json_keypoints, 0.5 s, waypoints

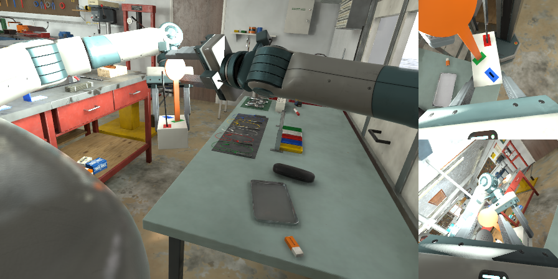R 619 178 1226, 34 93 -12, 49 -28 -83, 59. L 645 213 1058, -40 -34 -85, -57 82 -6, 70. Camera 73 -171 1322, 83 39 -40, 45 -89 7
{"right": {"points": [577.9, 66.1, 1240.1, 599.4, 189.1, 1258.7, 637.9, 167.0, 1193.6]}, "left": {"points": [692.5, 253.4, 1160.4, 619.3, 249.8, 1055.4, 670.5, 176.2, 1060.6]}}

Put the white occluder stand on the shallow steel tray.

{"right": {"points": [576.9, 63.8, 1225.7, 600.4, 185.7, 1241.1, 635.0, 165.8, 1182.4]}, "left": {"points": [692.9, 253.7, 1160.6, 622.9, 244.7, 1056.1, 667.0, 181.3, 1060.6]}}
